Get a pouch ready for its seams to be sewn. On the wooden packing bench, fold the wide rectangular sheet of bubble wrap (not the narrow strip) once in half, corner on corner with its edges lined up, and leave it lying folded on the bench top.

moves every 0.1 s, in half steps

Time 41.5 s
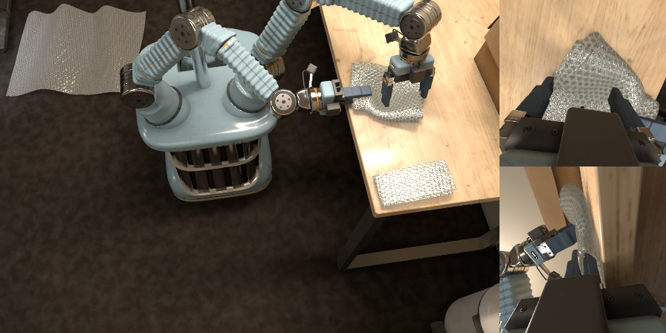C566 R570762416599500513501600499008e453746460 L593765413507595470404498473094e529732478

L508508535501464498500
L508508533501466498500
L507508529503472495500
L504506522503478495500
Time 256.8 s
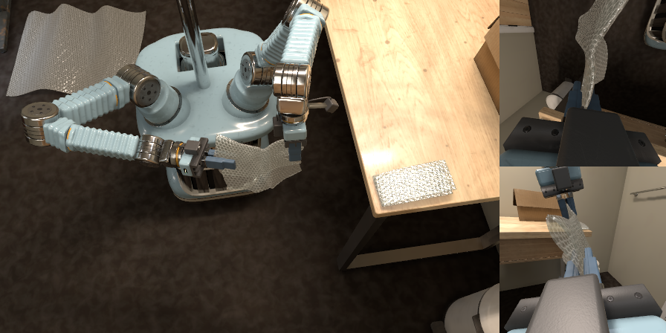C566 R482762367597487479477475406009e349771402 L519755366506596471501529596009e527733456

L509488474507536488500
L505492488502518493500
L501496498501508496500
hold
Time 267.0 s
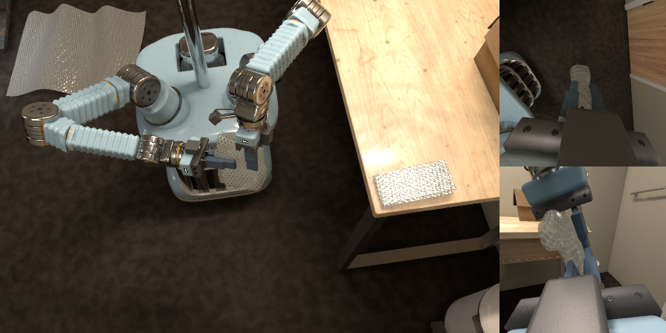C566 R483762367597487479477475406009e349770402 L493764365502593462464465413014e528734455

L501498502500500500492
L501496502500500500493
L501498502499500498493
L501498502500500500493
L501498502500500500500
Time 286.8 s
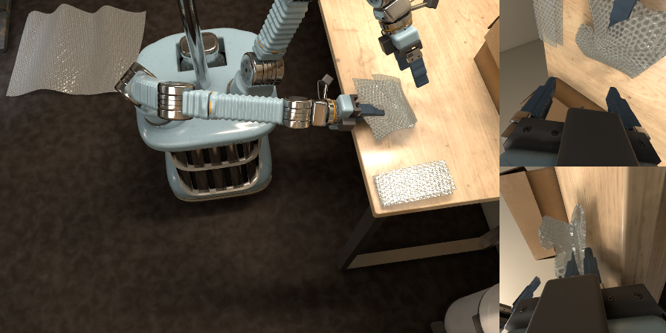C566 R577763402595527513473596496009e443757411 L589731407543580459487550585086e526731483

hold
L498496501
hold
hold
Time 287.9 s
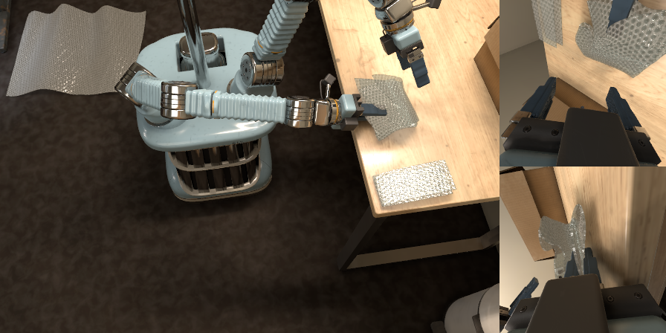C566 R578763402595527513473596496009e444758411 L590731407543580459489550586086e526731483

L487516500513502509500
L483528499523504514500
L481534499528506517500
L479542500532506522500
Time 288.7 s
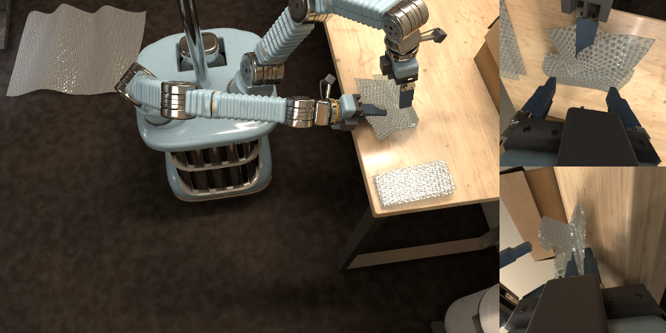C566 R578763402595527513473596496009e444758411 L584747406519597487487515598086e531733467

L492556500518502526500
L494556502513502523500
L496556501510502518500
L496544501507502510500
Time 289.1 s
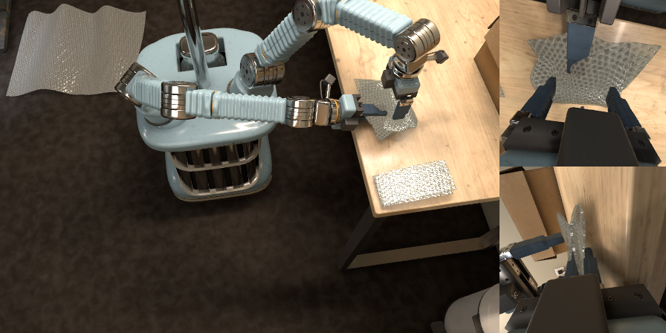C566 R578763402595527513473596496009e444758411 L583760406503600498487502599086e534735462

L496530501504500507500
L498514501
hold
L499498502
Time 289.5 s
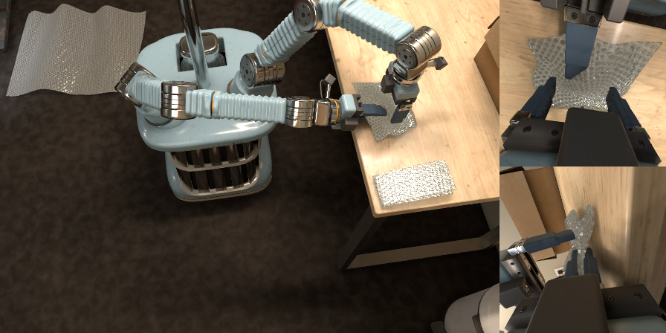C566 R578764402595527513473596496009e444758411 L583763406500600500487500599086e534735462

hold
hold
L498498501
L498502501
L498506501
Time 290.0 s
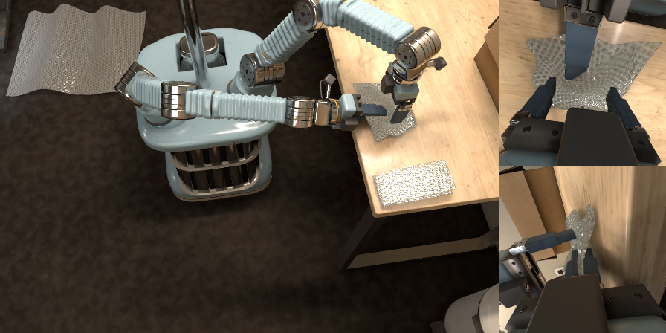C566 R578763402595527513473596496009e444758411 L583763406500600500487501599086e534735463

L499508502
L499508502
L499506502
L498506501
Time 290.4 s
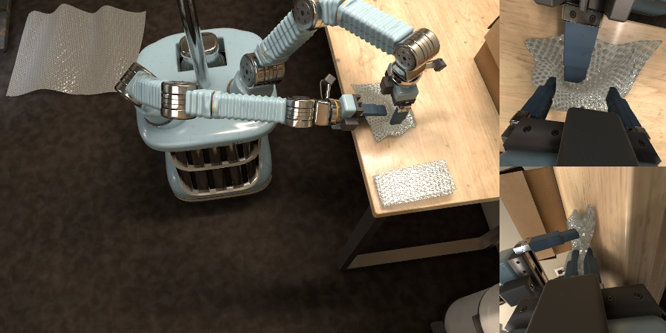C566 R578764402595527513473596496009e444758411 L583765406500600499487501599086e534735464

R498496501 L498496501500500500503
L498496501500500500503
hold
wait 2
L499498502
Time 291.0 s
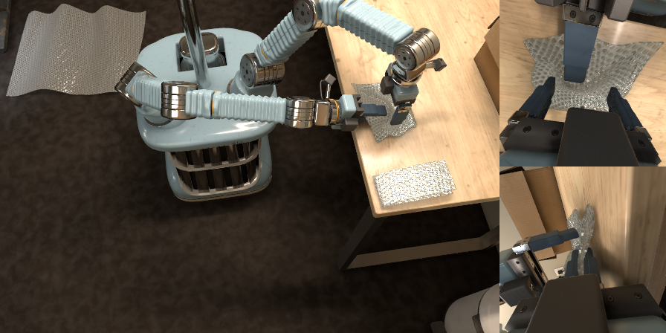C566 R578764402595527513473596496009e444758411 L583765406500600499487501599089e534735463

R499496502500500500511 L499498502500500500497
L498500501502500499500
R497496503 L498502501
R497496503 L498504501
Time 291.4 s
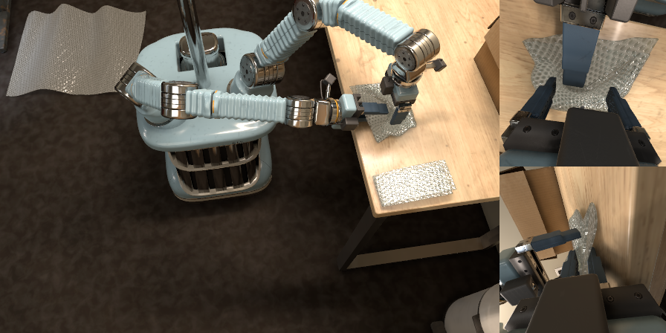C566 R578763402595527513473596496019e444758411 L583765406500600500487500599086e534735463

R497494503
hold
R496494501 L498500501501500502503
R489496499
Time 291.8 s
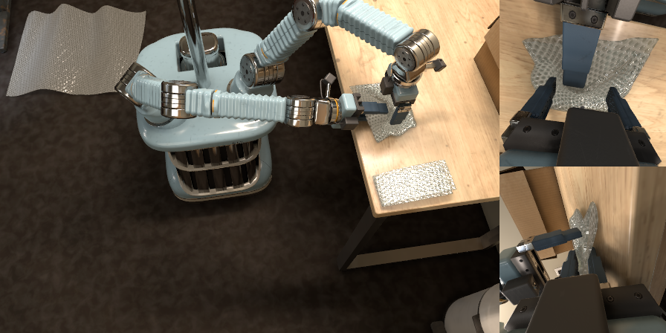C566 R578763402595527513473596496020e444758411 L583765406500600500487500599087e534735463

R481496499
R472496498 L496500501500500500497
R463496496
R458496494 L498500501
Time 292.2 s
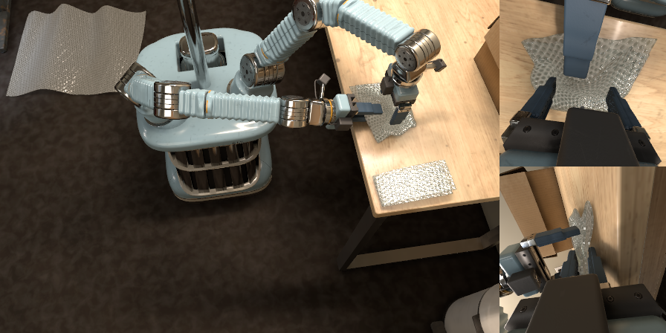C566 R573763401595527513473596496020e439755410 L583765406500600500487500599086e534735463

R455496495
R453496495
R450496494
R446496495 L498500501501500498503
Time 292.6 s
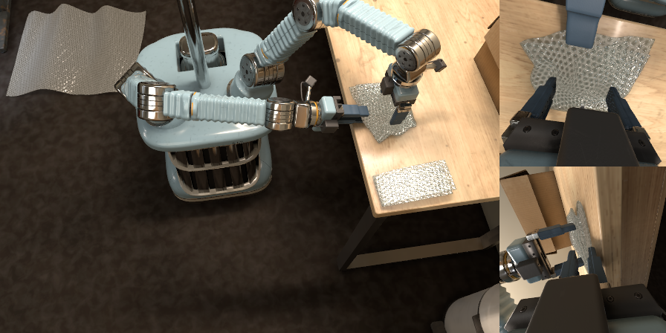C566 R564762400595527513473596496020e429752407 L583765406500600500487500599086e534735463

R442498494500500500520
R433494493 L498500501500500500500
R424490489499500498540 L498500501500500500497
R414484486501498496500 L498500501500500500500
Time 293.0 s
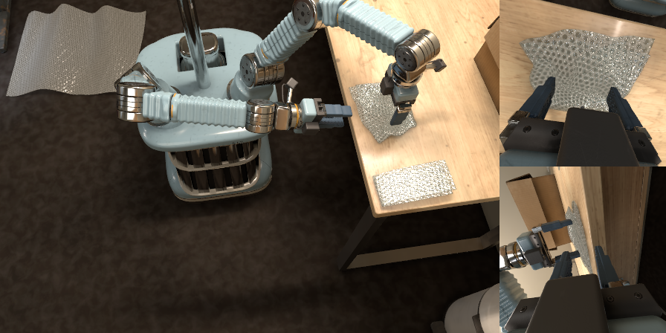C566 R551762398596527513474596496048e416749404 L583765406500600500487500599087e534735463

R407482484501498496532
R401478482501498496500
R399476482500500494520
R410480485
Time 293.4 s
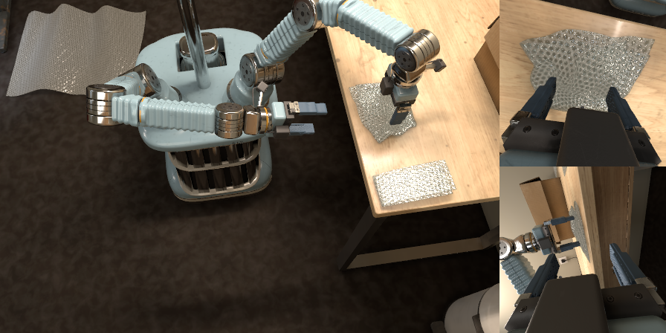C566 R533759395596523513477597497093e397748402 L583765406500600500487500599086e534735463

R428484490501500496500
R457490496501498496500 L498500501500500500503
R480494497
hold
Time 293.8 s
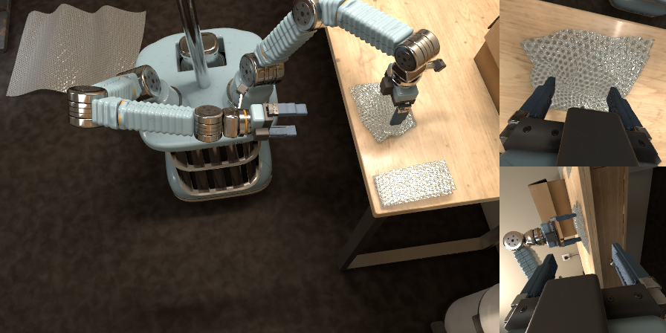C566 R523757393597520513480598497094e388749402 L583765406500600500486500599088e534735463

R499496502 L498500501500500500497
hold
hold
hold
L504500507
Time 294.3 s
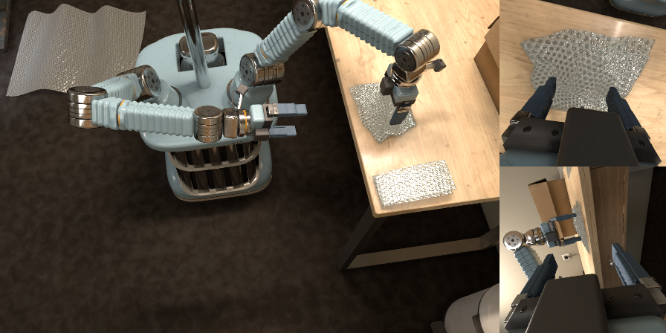C566 R523757393597520514480598497094e388749402 L583765406500600500486500599086e534735463

L510500512
L514500519500500500503
L514500519
L514500519500500500497
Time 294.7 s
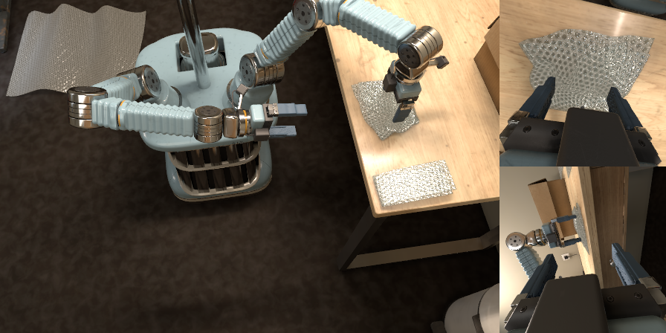C566 R523757393597520514480598497094e388749402 L585765408500600500486500599088e535735464

L513500517
hold
hold
hold
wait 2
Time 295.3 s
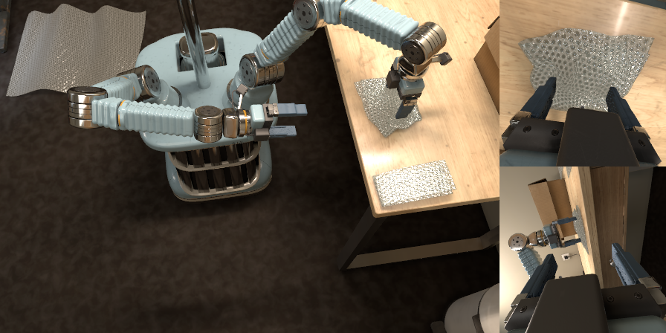C566 R523757393597520514480598497094e388749402 L587765411500600500486500599086e535735464

L501494502501500498503
L501488502501500496500
L500478500497500490500
L498468501493500485497
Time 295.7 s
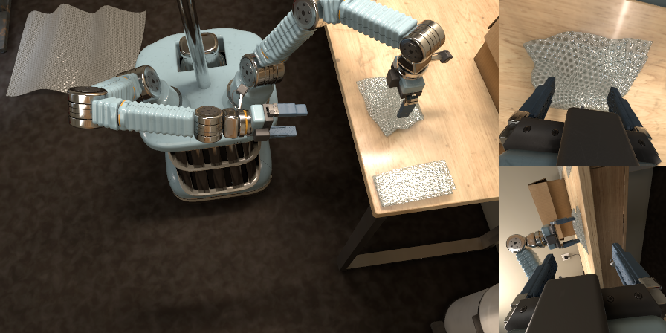C566 R523757393597520514480598497094e388749402 L588763411503600500486500599089e534735464

L501460502490500482500
L503454503489500483500
L507448502485500484500
L509442503482498482500
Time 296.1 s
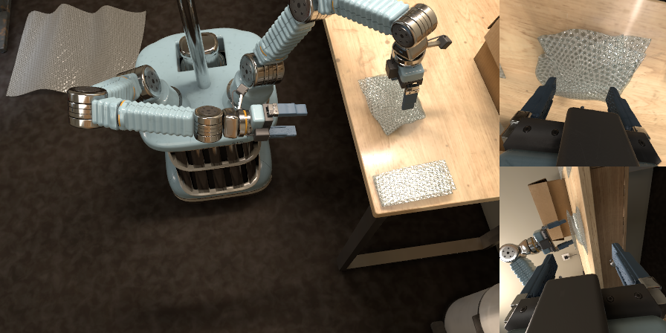C566 R523757393597520514480598497094e388749402 L589754411516598491487511598086e532733468

L509438503480498481500
L509432503478498482508
L507428502476496482500
L504422501476496482500
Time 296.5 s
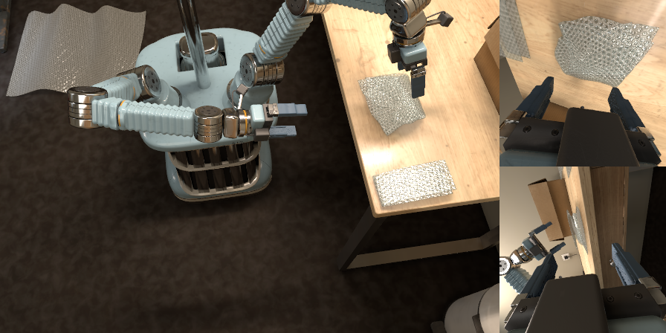C566 R523757393597520514480598497094e388749402 L591741411528593477487528595094e530732472

L501420502475496480500
L498424501478494482500
L499432502478494484500
L498444501481496487500
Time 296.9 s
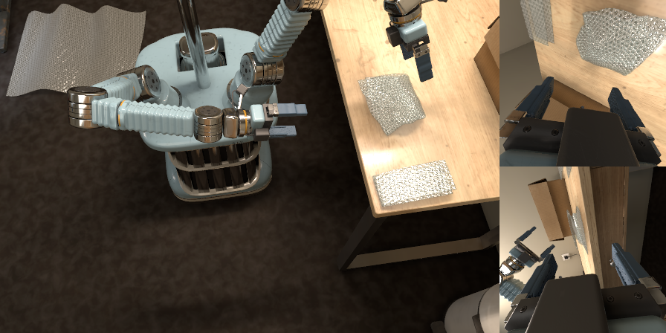C566 R523757393597520514480598497094e388749402 L591727411539585465488543589094e529732475

L499464502487498491500
hold
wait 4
L496496501
hold
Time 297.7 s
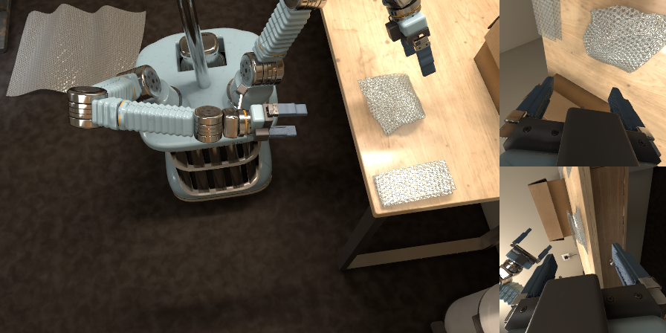C566 R523757393597520514480598497094e388749402 L591725411542582462488547588094e528732476

hold
hold
hold
hold
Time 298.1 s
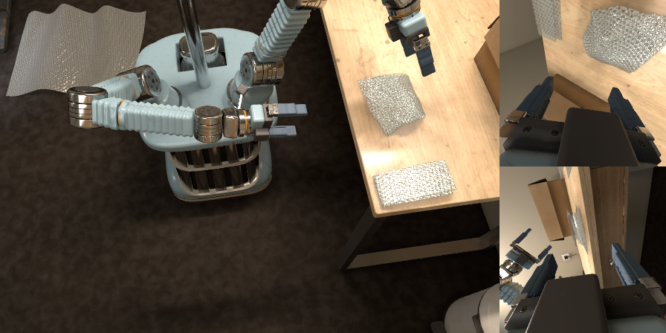C566 R523757393597520514480598497094e388749402 L591725411542582462488547588094e528732476

hold
hold
hold
hold
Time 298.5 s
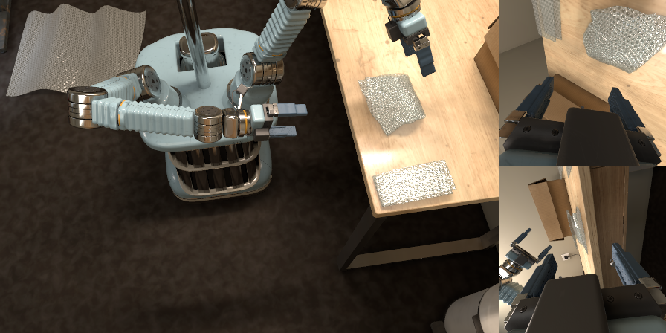C566 R523757393597520514480598497094e388749402 L591725411542583462488547588094e528732476

done
